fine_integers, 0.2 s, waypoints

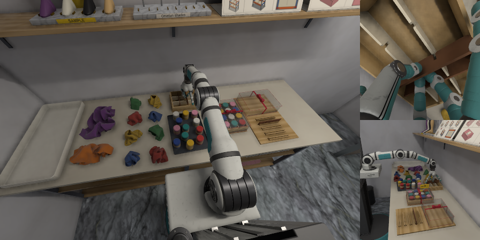R 819 -8 74, 6 3 -100, -2 100 3, 3, tips 0 -8 146, 101 -33 139, 7 8 147, -6 8 148, -101 -33 138. Base. Camera 16 175 854, 58 -9 -81, -16 -99 0
81905,-791,7389,-267,30777,468,350,0,-847,14611,10078,-3286,13854,712,827,14748,-599,784,14800,-10069,-3251,13835,0,0,0

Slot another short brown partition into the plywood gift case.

81905,-791,5189,-273,30780,459,84,0,-845,14560,9991,-3261,13934,709,783,14699,-604,743,14751,-10080,-3233,13868,33,50,-1
